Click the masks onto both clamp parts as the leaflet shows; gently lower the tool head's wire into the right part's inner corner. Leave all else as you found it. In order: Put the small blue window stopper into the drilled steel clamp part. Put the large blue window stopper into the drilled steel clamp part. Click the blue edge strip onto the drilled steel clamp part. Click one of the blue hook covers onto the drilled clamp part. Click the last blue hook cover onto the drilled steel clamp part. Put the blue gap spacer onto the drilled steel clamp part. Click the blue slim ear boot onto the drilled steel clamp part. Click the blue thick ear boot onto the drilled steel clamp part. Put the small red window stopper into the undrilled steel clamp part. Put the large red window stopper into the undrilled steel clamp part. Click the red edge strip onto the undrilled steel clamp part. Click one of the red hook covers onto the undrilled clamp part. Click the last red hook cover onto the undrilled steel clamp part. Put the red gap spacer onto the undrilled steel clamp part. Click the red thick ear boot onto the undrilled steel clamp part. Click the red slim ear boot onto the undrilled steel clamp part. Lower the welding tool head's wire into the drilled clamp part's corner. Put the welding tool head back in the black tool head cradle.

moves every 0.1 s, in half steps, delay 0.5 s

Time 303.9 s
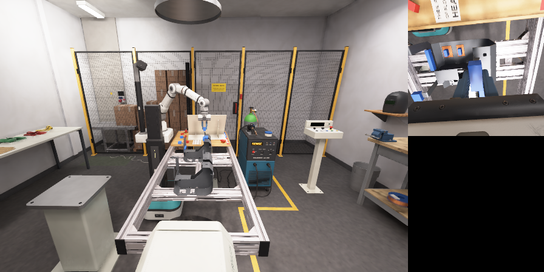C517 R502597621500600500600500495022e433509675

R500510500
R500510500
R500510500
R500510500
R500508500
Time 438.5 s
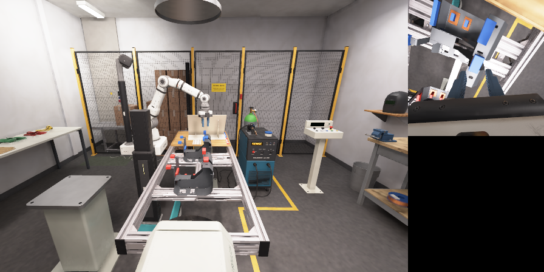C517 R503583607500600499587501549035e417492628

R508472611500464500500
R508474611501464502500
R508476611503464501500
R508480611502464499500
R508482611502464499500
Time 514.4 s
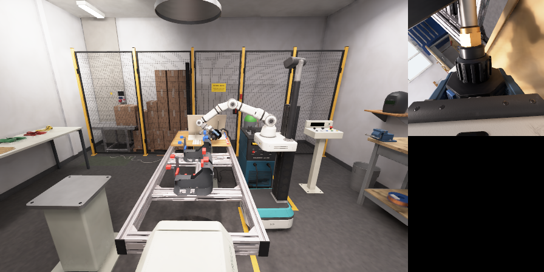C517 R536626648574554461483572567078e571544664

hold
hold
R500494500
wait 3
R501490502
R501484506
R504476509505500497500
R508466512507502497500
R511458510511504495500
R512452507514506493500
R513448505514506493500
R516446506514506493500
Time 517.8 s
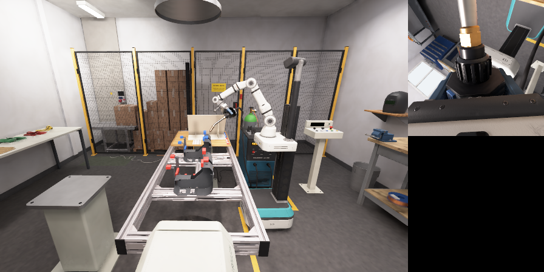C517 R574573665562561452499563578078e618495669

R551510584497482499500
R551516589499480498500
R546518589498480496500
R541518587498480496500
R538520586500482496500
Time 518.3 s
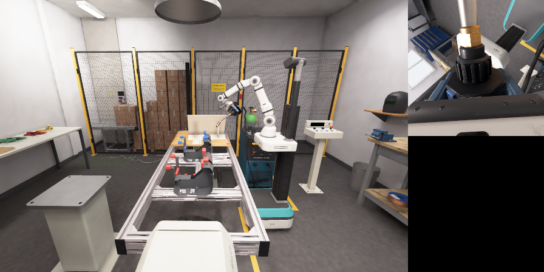C517 R589572682563562454484568571078e626491673

R537520584502482495500
R539520583502482495500
R540522585503482496500
R543524590503482496500
R547526595502482495500
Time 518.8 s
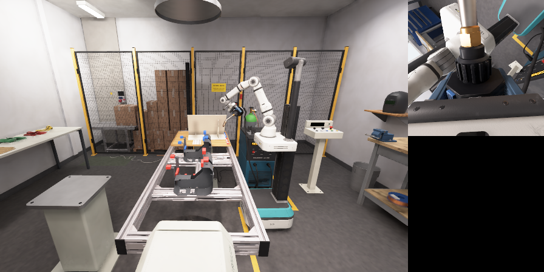C517 R600579704569561462472571564078e625494681

R548526597502482495500
R549526599503482496500
R550528598503482496500
R552528597503482496500
R554528596503482496500
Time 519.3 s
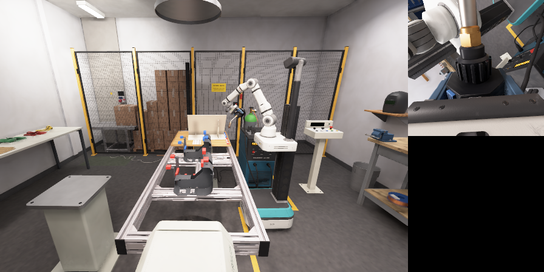C517 R611586726575560471464573558078e624498691

R554526596503482496500
R556526595503482496500
R556526595504482498500
R556526595504482498500
R557526593504482498500
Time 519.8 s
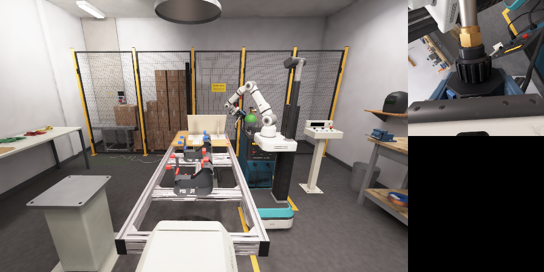C517 R624596751579559481457574551078e624504704

R557526593504484498500
R559526592504484498500
R560526591504484498500
R560528591502484499500
R559528592502484499500
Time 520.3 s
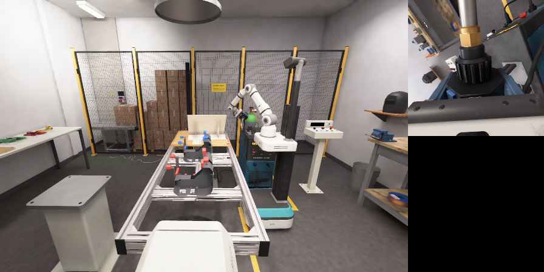C517 R638604775581558492450575543078e628512716

R560528589503484501500
R560528589501486502500
R561528586500486504500
R561532586498486505500
R562534584499486507500
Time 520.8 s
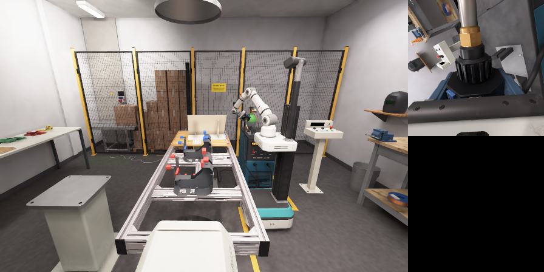C517 R653614798581559500445576533078e634522729

R560536580499486512500
R555538576498486514500
R544534561498488519500
R532528545499492522500
R518518529499494522500
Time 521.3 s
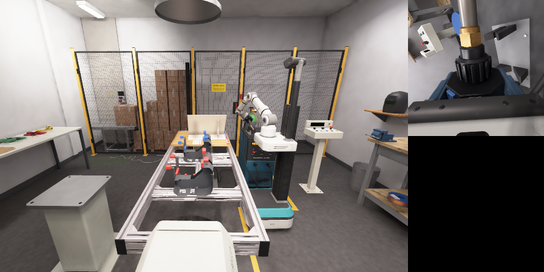C517 R669625820577563506437575521078e643535741

R510514517501496522500
R505508511502498519500
R501504506503500516500
R500500504502500514500
R499498503502500514500
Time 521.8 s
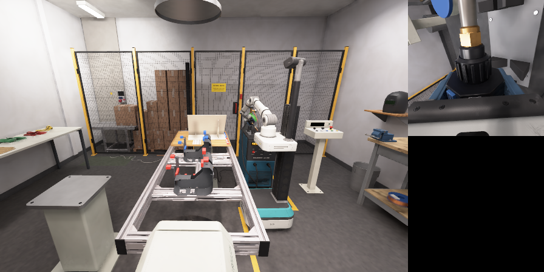C517 R679636833564576508424564510078e652545748

R499496503504502514500
R497494504504502514500
R497496504504502514500
R497496504503500512500
R499496503503500512500
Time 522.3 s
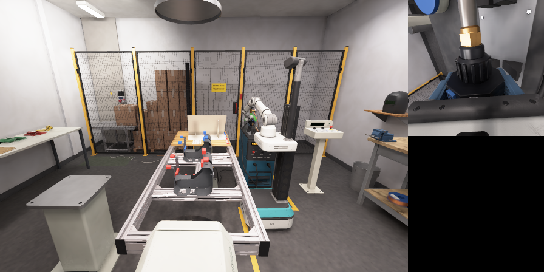C517 R680640835552585507415552506078e656546748

R496494502504502514500
R496494502502502514500
R499494503502502514500
R499494503504502514500
R499494503504502514500
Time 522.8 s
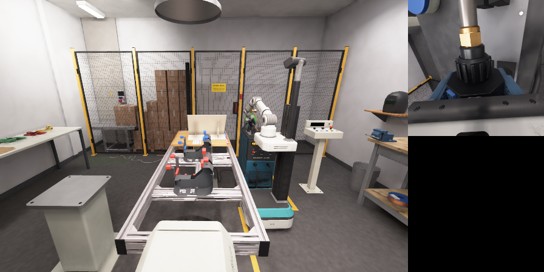C517 R679642835542590507409542505078e659546748

R496494502503500512500
R496494502503500512500
hold
hold
R499488503
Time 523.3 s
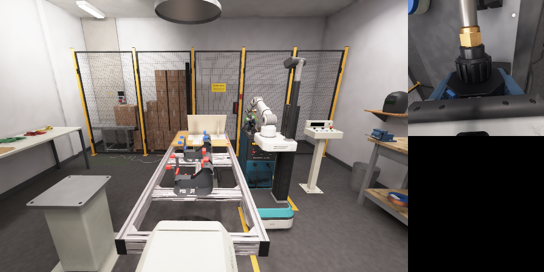C517 R678643835531595506405531505078e662545748

hold
R501486502505504502500
R497474504505504506500
R494462507507504510500
R494468507507504514500
R496482506507504514500
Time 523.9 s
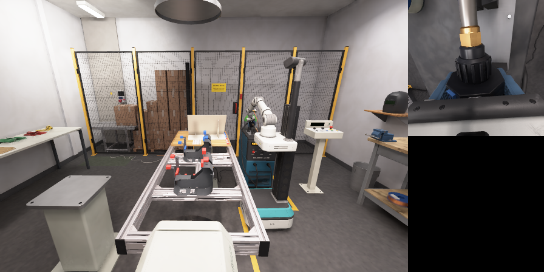C517 R678644835526596506403526504078e664546748

R499496503506504513500
R497498504506502513500
R498498501504502514500
R498496501504502514500
R498498501504502514500
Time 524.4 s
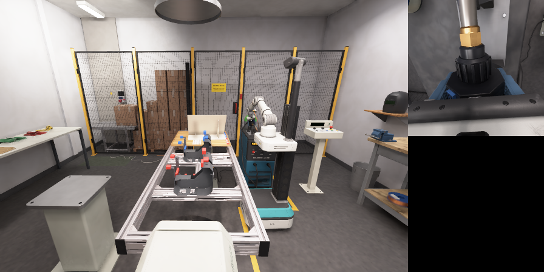C517 R677641836518598506402518505078e666545748

R496498502505502511500
R498496501504502509500
hold
hold
R500488500
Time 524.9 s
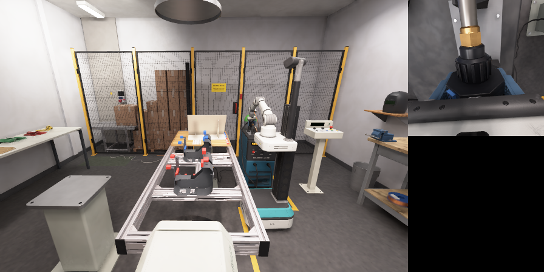C517 R676643836507600506400507505078e669546748

hold
hold
hold
R502492499
R502496499504502503500
R503500496
